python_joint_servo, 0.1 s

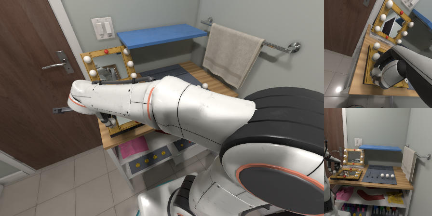R joints -38 -10 121 -52 57 53, 489 226 86, -1 0 -100, 98 -19 -1, 29, tips 22 42 176, 34 93 178, 9 92 176, -14 61 79, -31 60 72. Torso joints 335. Base. Head -20 45. Camera 17 129 584, 67 -24 -71, -34 -94 0
arm.servo_j([-0.659, -0.173, 2.115, -0.903, 0.995, 0.931])
arm.gripper.move(0.029)
arm.move_thumb(0.022, 0.042, 0.176)
arm.move_index(0.034, 0.093, 0.178)
arm.move_middle(0.009, 0.092, 0.176)
arm.move_ring(-0.014, 0.061, 0.079)
arm.move_little(-0.031, 0.060, 0.072)
torso.move(0.335)
base.move(0.000, 0.000, 0.000)
head.move(-0.342, 0.784)

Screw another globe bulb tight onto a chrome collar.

arm.servo_j([-0.739, -0.045, 1.986, -1.072, 1.342, 1.226])
arm.gripper.move(0.015)
arm.move_thumb(0.025, 0.061, 0.170)
arm.move_index(0.032, 0.083, 0.175)
arm.move_middle(0.008, 0.087, 0.174)
arm.move_ring(-0.014, 0.062, 0.079)
arm.move_little(-0.031, 0.059, 0.072)
head.move(-0.341, 0.784)
